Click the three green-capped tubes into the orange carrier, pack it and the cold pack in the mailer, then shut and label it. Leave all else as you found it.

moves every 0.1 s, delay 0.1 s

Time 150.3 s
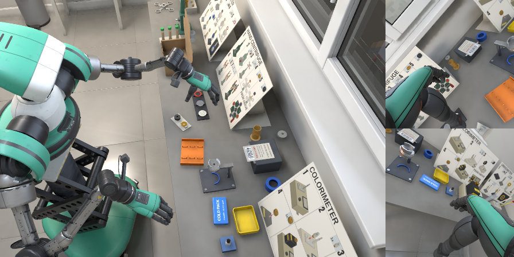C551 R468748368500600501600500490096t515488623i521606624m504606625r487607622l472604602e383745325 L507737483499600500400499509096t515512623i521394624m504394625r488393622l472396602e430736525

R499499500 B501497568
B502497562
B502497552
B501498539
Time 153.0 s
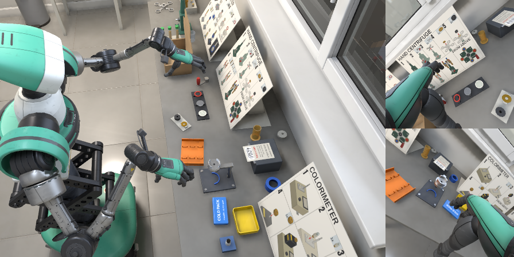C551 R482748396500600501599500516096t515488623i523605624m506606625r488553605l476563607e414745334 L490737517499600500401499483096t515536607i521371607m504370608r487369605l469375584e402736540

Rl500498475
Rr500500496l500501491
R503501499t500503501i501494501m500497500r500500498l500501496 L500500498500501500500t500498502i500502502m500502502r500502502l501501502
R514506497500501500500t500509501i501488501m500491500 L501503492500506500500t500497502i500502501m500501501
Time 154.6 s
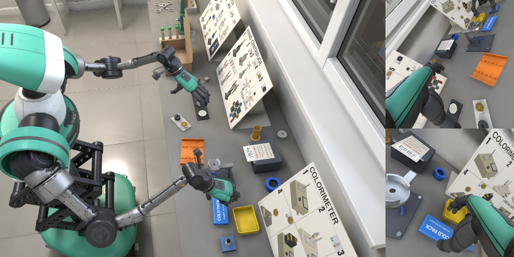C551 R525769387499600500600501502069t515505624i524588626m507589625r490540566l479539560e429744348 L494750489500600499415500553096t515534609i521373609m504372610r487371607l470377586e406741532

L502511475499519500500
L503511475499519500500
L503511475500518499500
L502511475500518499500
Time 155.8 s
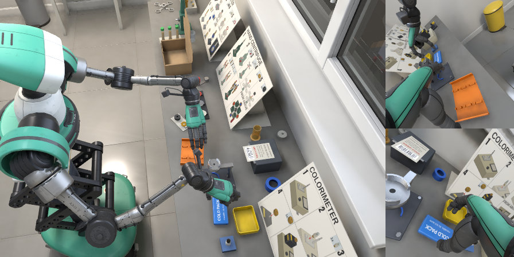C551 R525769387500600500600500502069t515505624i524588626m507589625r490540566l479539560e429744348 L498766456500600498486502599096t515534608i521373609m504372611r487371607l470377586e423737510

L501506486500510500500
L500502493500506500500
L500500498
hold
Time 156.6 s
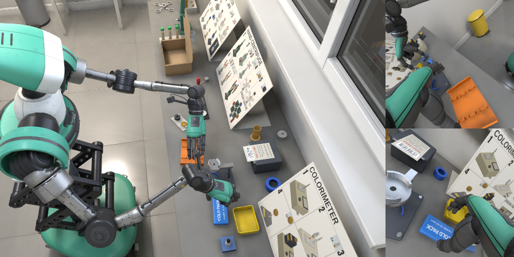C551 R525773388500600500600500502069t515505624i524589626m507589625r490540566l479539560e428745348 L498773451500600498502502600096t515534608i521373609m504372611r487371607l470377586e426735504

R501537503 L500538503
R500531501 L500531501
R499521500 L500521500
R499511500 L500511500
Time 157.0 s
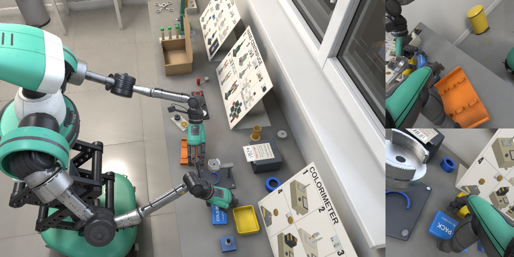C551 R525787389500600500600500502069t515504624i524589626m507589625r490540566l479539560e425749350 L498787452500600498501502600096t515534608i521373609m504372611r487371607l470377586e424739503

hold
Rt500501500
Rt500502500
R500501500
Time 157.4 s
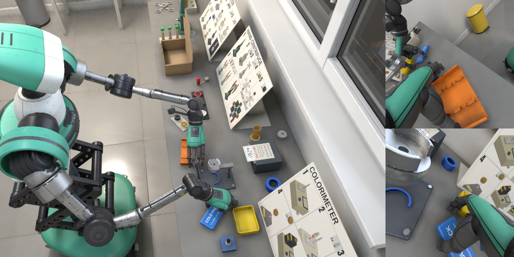C551 R525788389500600500600500502070t515504624i524589626m507589625r490540566l479539560e425750351 L498789452500600498501502600096t515534608i521373609m504372611r487371607l470377586e424739502

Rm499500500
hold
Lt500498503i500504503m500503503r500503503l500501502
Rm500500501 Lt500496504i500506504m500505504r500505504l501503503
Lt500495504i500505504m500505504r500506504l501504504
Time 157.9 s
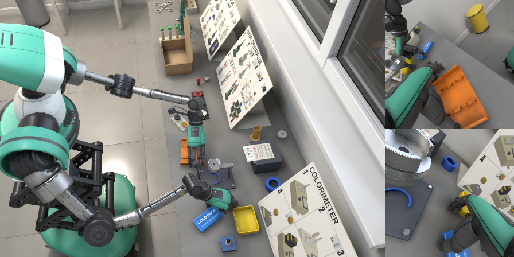C551 R525788389500600500600500502068t515505624i524589626m506589625r490540566l479539560e425750351 L498789452500600498501502600096t515534609i521373610m504373611r487372607l470377586e424740502

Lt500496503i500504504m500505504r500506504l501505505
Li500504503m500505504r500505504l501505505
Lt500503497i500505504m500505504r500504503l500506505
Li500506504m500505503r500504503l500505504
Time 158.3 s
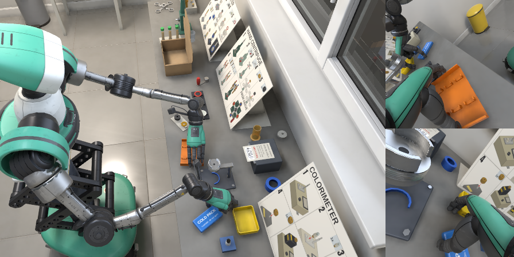C551 R525788389501600500600499502068t515505624i524589626m506588625r490540566l479539560e425750351 L498789452500600498501502600096t515529614i521380615m504379617r488379613l472385594e424739502

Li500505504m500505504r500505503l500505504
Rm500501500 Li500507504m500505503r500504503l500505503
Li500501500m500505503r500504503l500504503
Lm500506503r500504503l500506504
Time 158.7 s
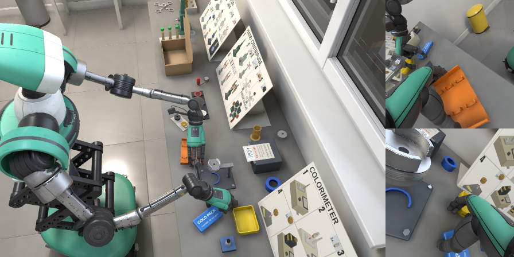C551 R525788389501600500600499502068t515505624i524589626m506588625r490540566l479539560e425750351 L498789452500600498501502600096t515533610i521385620m504386621r488385617l472392600e424739502

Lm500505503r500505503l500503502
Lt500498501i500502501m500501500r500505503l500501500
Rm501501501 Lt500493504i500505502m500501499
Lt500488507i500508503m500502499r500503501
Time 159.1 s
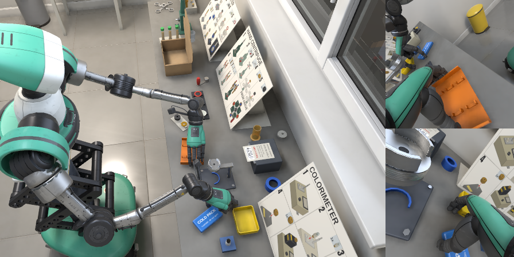C551 R525788389500600500600499502068t515505624i524589626m506589625r490540566l479539560e425750351 L498789452500600498501502600096t515533609i521386619m504389624r488389620l472398603e424739502

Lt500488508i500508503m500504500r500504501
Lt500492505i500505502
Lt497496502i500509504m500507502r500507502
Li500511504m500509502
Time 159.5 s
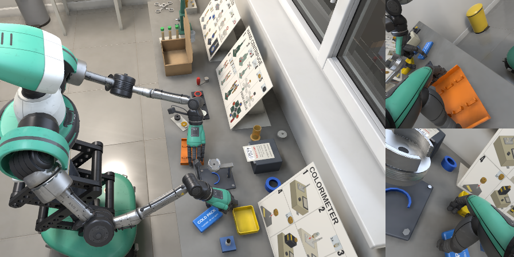C551 R525788389501600500600499502068t515505624i524589626m507589626r490540566l479539560e425750351 L498788452500600498501502600096t518527615i521385619m504386622r487387619l473398604e424739502

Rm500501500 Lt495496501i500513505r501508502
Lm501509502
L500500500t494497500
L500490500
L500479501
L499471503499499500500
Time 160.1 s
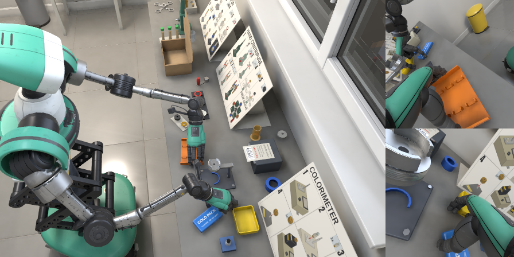C551 R525788389501600500600499502068t515505624i524589626m506589625r490540566l479539560e425750351 L498787452500600498501502600096t516527614i521386620m504387622r488387619l473398604e424739502

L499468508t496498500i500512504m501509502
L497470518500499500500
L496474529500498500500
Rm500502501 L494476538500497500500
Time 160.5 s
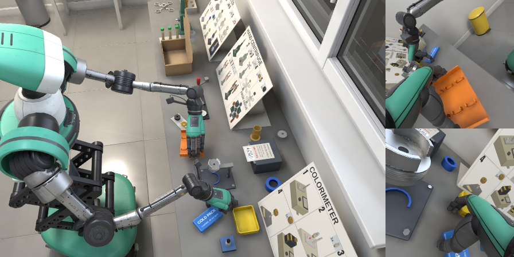C551 R525788389501600500600499502068t515505624i524589626m506589625r490540566l479539560e425750351 L498776454500600498500502600096t515527614i521386620m504387622r488387619l473398604e424737507

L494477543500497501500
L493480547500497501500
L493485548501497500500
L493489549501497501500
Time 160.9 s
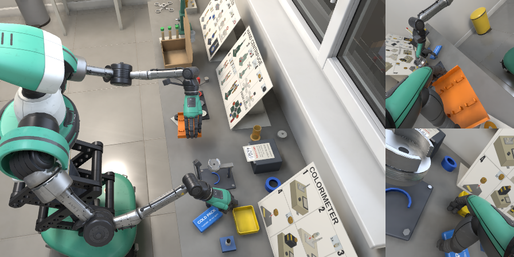C551 R525788389501600500600499502068t515505624i524589626m506589625r490540566l479539560e425750351 L494764474501600498495502600096t516526614i521386619m504386622r488387619l473398603e420737519

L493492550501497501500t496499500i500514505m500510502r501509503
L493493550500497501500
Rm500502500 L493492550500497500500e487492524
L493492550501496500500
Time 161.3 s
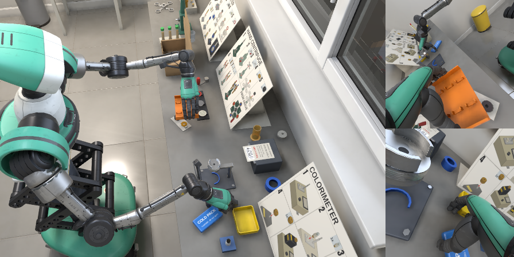C551 R525788389501600500600499502068t515505624i524589626m506589626r490540566l479539560e425750351 L491760496500600498491502600096t516527614i521386620m504387622r488387619l473398603e414735529

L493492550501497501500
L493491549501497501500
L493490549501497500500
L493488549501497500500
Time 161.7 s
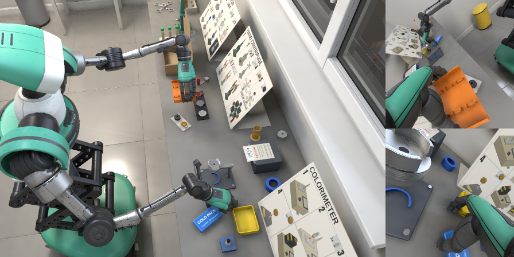C551 R525788389500600500600499502068t515505624i524589626m506589625r490540566l479539560e425750351 L487756517500600499486501599096t515527614i521387620m504387622r488388619l473398603e409731538

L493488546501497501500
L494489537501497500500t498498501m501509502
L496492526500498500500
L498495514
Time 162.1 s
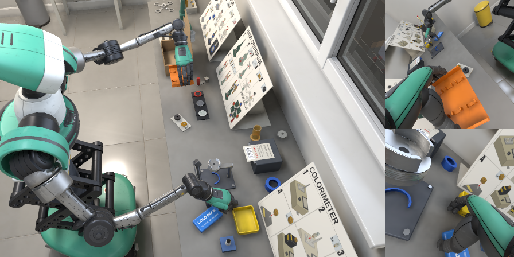C551 R525788389500600500600500502068t515505624i524589626m506589625r490540566l479539560e425750351 L484752535500600500482500598096t515527614i521387620m504387622r488388619l473397603e406726543

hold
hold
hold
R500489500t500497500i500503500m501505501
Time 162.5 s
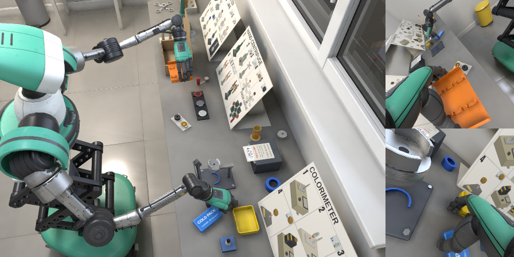C551 R525788389500600500600500502068t515505624i524589626m506589625r490540566l479539560e425750351 L483750540500600499481501598096t516528614i521388620m504388623r488389620l472397603e406724544

R499478499500501500500
R498477497501505499500m500502500
R495485496502509499500m499499499
R494491493502513499500
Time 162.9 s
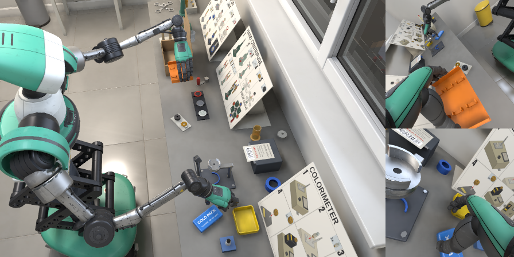C551 R525781388501600501600499497074t515502624i524591626m507593626r490540566l479539560e425749350 L483750540500600500481500598096t516528614i521388620m504388623r488389620l472397603e407724544

R493494491503515499500m500499500
R492495492503516499500
R491495492503517499500
R491495492503517499500e495503499
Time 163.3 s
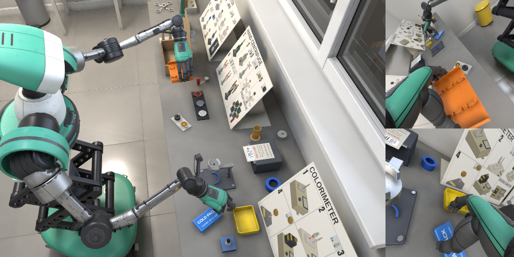C551 R522778385504600505597498474074t515502624i524591626m506592625r490540566l479539560e423751350 L483750540500600500481500598096t516528614i521388620m504388623r488389620l472397603e407724544

R492495492503517499500
R492495491502517499500
R491496491502516499500
R492495492503516498500
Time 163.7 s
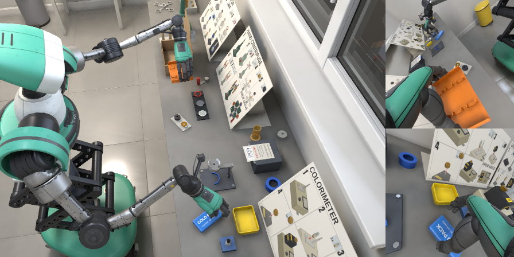C551 R518776381507599508587498450074t515502624i524591626m506592626r490540566l479539560e421752350 L483750540500600500481500598096t516528614i521388620m504388623r488389620l472397603e407724544

R492495492503517498500
R491495492503517499500
R492496492503516499500
R494496494502513499500
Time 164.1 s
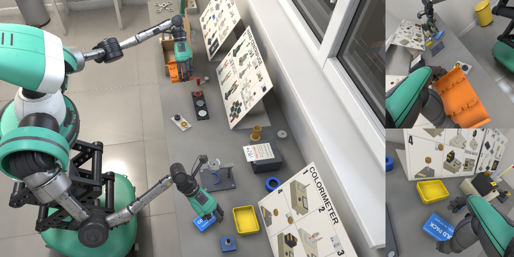C551 R515774378512599511572499430074t515502624i524591626m506592626r490540566l479539560e419754352 L483750540500600500481500598096t516528614i521388620m504388623r488389620l472396603e407724544

R495497496501509500500
hold
R499499499500501500500
R500500499
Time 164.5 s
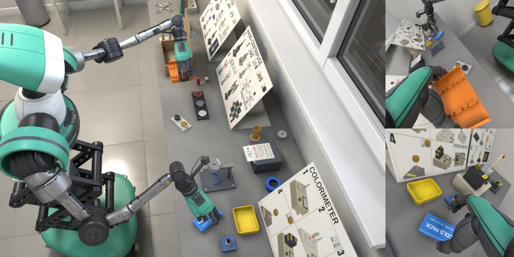C551 R513773376514598511563500423074t515502624i524591626m506592626r490540566l479539560e419755353 L483750540500600500481500598096t516528614i521388620m504388623r488389620l472396603e407724544

hold
R500502500
R500510500
R500520500
R500526500
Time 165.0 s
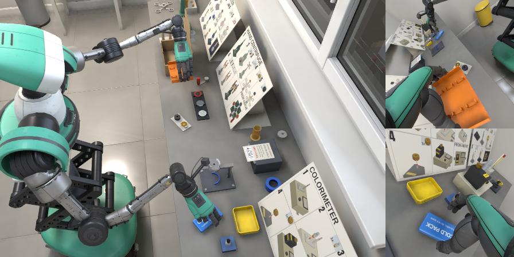C551 R513777376513598511563500423074t515502624i524591626m506592626r490540566l479539560e418756353 L483750540500600500481500598096t516528614i521388620m504388623r488389620l472396603e407724544

R500527500
R500523500e495502499
R500516500
R500507500
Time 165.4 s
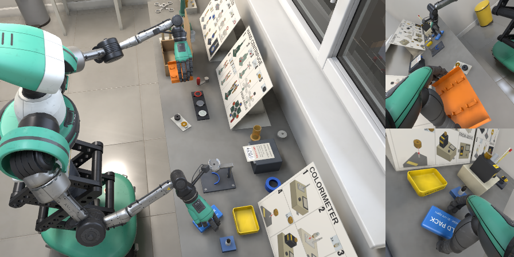C551 R513787376513599511563500423074t515502624i524591626m506592626r490540566l479539560e415758354 L483750540500600500481500598096t516528614i521388620m504388623r488389620l472396603e406724544

hold
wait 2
R499502500t500506500i500496500m500495500
hold
Rt500506500i500496500
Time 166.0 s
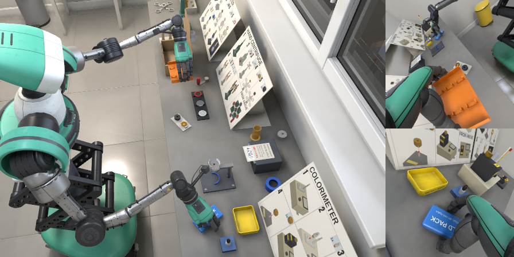C551 R513788376514598511563499423073t515503624i524591626m507592625r490540566l479539560e415758354 L483750540500600500481500598096t516528614i521388620m504388623r488389620l472396603e406724544

Rt500505500i500496500m499495500
Rt500505500i500495500
Rt500505500m500495500
Rt500504500i500495500m500495500 Lt496497501
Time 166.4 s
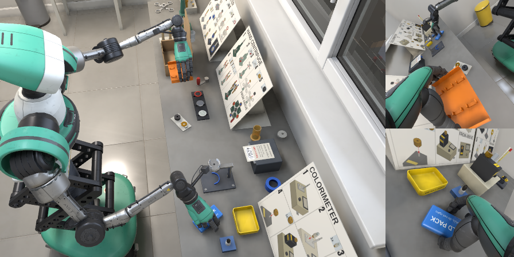C551 R514788376514598510563499423063t515510624i524586626m507590625r490540566l479539560e415758353 L483750540500600500481500598096t516528614i521388620m504388623r488389620l472396603e407724544

Rt500504500i500495500
Rt500499500i500495500m500495500
Ri500501500
Rm499495501
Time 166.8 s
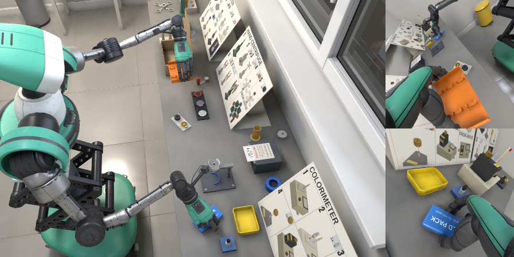C551 R513788376514598510563499423057t515513624i524581626m507588625r490540566l479539560e415758353 L483750540500600500481500598096t516528613i521388620m504388623r488388619l472396603e406724544

Rm499495501
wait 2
Rm500495500
hold
R499502501
Rm500495500
hold
Rm499495500
Rm499495500
hold
Rm500495500
Rm500495500
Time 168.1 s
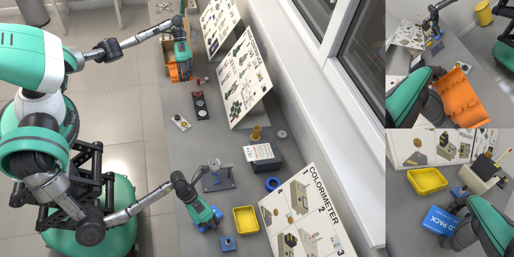C551 R514788376514598510563499423056t515512624i524582626m507584625r490540566l479539560e415758353 L483750540500600500481500598096t516528613i521388620m504388623r488388619l472396603e406724544

Rm500495500
Rm500495500
Rm500495500
Rm499495500
Rm499495500
Rm499495500
Rm500495500
Rm500495500
Rm500498500
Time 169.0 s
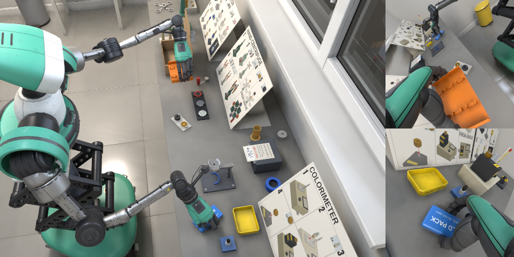C551 R514788376514598510563499423055t515511624i524582626m507581626r490540566l479539560e415758353 L483750540500600500481500598096t516528613i521388620m504388623r488388619l472396603e406724544

Rt500507500i500497500m500497499r500500499l500500499
Rt501514499i499494500m499493499r500500497l500500497
Rt501518498i499491499m499490498
R499495501r500500497
R499484500t500516498i500490499m500488498r500500497l501500498
R498473500501499500500t500517497i500491499l501500498
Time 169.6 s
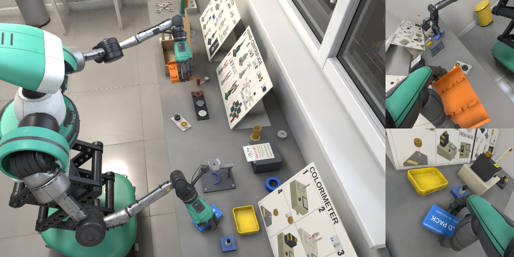C551 R513787376513599511563500423051t515514624i523580625m506580625r490540563l479539557e415758354 L483750540500600500481500598096t516528613i521388620m504388623r488388619l472396603e406724544

R495467501500497500500m500490498r500500497l501500498
R489469503500494500500i499492499r500500497l500500498
R482476505500489500500
R478482508500485501500r500501497l500500498
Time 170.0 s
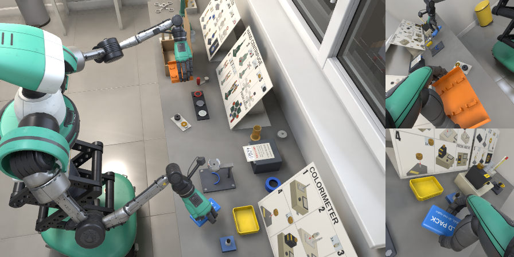C551 R510774377513598512569500427051t515514624i524580625m507580625r491540559l479540554e416756352 L483750540500600500481501598096t516528613i521388620m504388623r488388619l472396603e406724544

R480483509500483500500
R485482510500482500500e492494483
R491482511500481500500r499501499l500501499
R496482511500481501500
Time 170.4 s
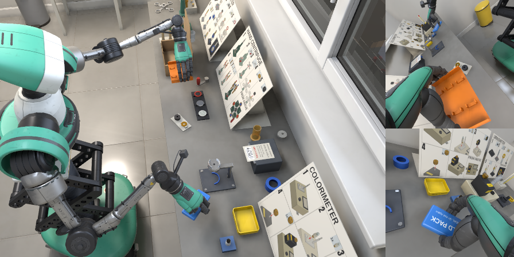C551 R502766381510598514585499447051t515514624i523580625m506580625r491541557l479540553e411755345 L483750540500600500481501598096t516528613i521388620m504388623r488388619l472396603e407724544

R497482512500482501500
R498482512501482500500t501518497r500502499l500501499
R498481512501482500500 Lt498497501
R499481512500482500500
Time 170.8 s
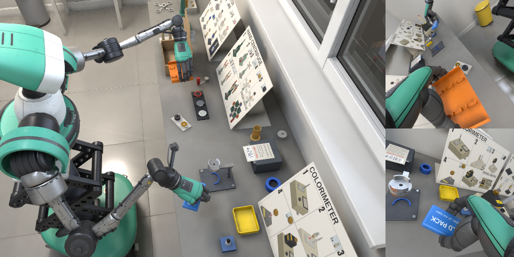C551 R501760386506599516595500469051t515514624i523580625m506580625r490542556l478541552e412752341 L483750540500600500481500598096t516528613i521388620m504388623r488388619l472396603e407724544

R502482512500482500500
R509482513500482500500
R516482514500482500500
R518484514501484500500
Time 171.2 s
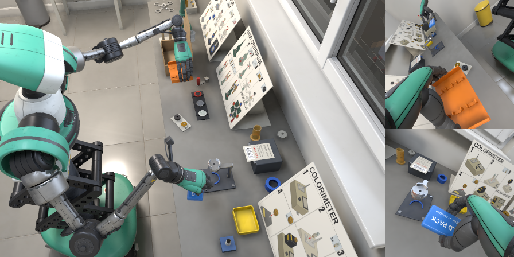C551 R503751392500599517600500500051t515514624i523580625m506580625r490543556l478541551e418748341 L483750540500600500481500598096t517528614i521387620m504388623r488388619l472396603e406724544

R515487511501488500500
R510491507500493500500
R504496503500497500500
hold
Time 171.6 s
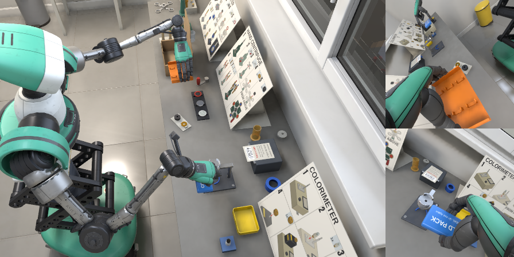C551 R508747396497599517599500515051t515514624i523580625m506580625r490543556l478541551e426745345 L483750540500600500481500598096t517528614i521387620m504388623r488388619l472396603e406724544

hold
hold
B500501500
B500505500
B500511500
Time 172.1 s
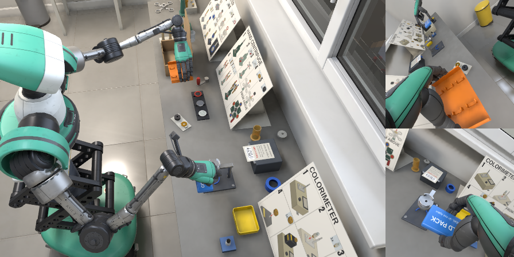C551 R509746396497598517599500516051t515514624i523580625m506580625r490543556l478541551e426745345 L483750540500600500481500598096t517528614i521387620m504388623r488388619l472396603e406724544

B499517500
L499501503500500500500 B499523500
L499500502 B499528500
B499533500
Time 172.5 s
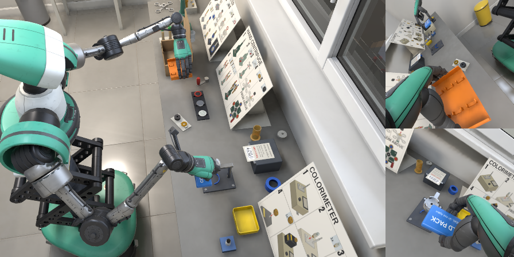C551 R508747401497598517599500516051t515514624i523580625m506580625r490543556l478541551e424745352 L482750545500600500481500598096t517528614i521387620m504388623r488388619l472396603e405724551

B499537501
B499542501
B498546500
B498551500
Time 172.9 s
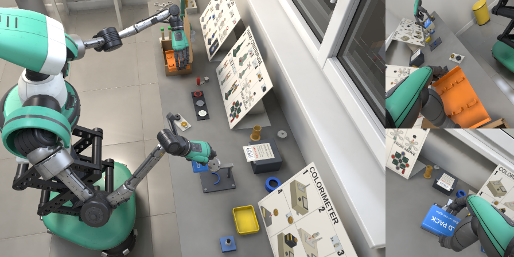C551 R504747419497598517599500516051t515514624i523580625m506580625r490543556l478541551e422745367 L479750563500600500480500598096t517528614i521387620m504388623r488388619l472396603e402724566

B498554500
B498557501
B498559501
B498561500
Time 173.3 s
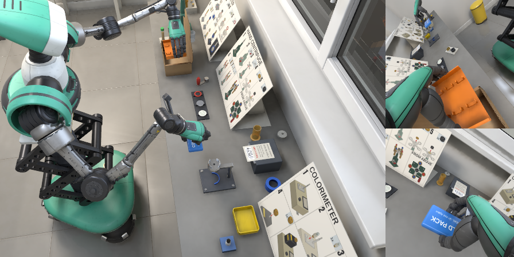C551 R500746442497598517599500516051t515514624i523580625m506580625r490543556l478541551e417745390 L474750586500600500480500598096t517528614i521387620m504388623r488388619l472396603e397724589

B498562500
Lt496497501 B498564501
B498565501
B497564500
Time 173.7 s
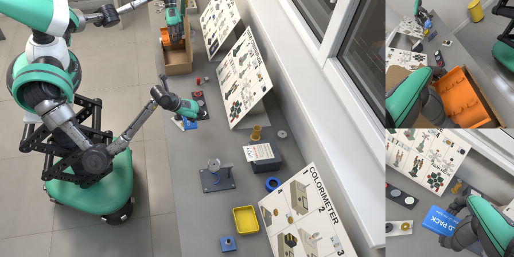C551 R495746469497598517599500516051t515514624i523580625m506580625r490543556l478541551e412745417 L469750613500600500480500598096t517528614i521387620m504388623r488388619l472396603e392724616

B497563500
B498563501
B498561501
B498559500
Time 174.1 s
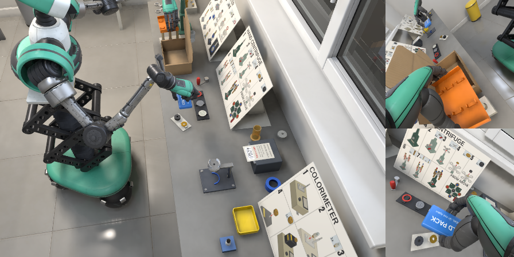C551 R489746496497598517599500516051t515514624i523580625m506580625r490543556l478541551e407745445 L463750640500600500480500598096t516528614i521387620m504388623r488388619l472396603e386724643

B498556500
B498554500
B498550501
B499546500
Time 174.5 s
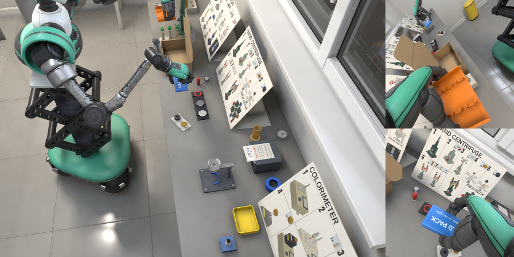C551 R484746521497599517599500516051t515514624i523580625m506580625r490543556l478541551e402745469 L458750665500600500480500598096t516528614i521387620m504388623r488388619l472396603e381724668

B499541500
B499537500
B499532501
B499527500
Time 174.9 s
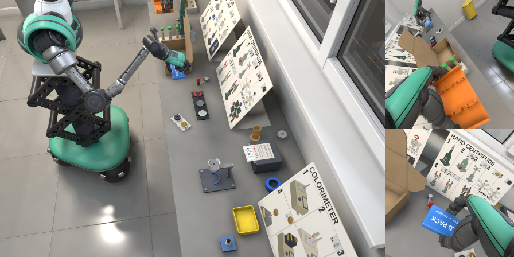C551 R481746540497599517599500517051t515514624i523580625m506580625r490543556l478541551e398745487 L454750683500600500480500598096t516528614i521387620m504388623r488388619l472396603e377724686

B499522500
B499517500
B499510500
B500504500
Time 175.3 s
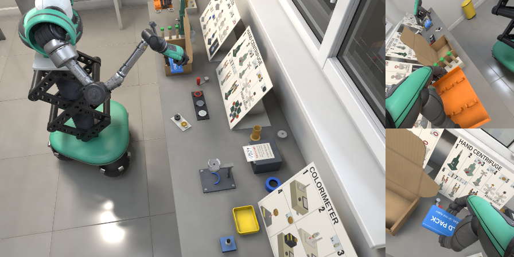C551 R478746550497599517599500517051t515514624i523580625m506580625r490543556l478541551e396745497 L452750693500600500480500598096t516528614i521387620m504388623r488388619l472396603e375724696

hold
hold
hold
hold
